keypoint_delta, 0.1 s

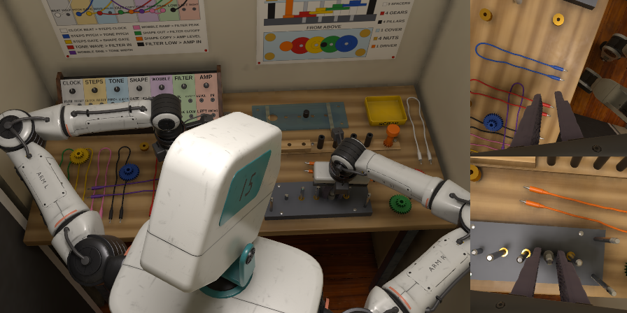R 226 1133 662, 1 98 20, 100 0 -5, 27. L -165 1030 650, 0 100 0, 46 0 -89, 23. Base. Camera 1178, -2 82 57, 100 3 0

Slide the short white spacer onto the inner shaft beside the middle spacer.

R500474500 L500500500 B500500500
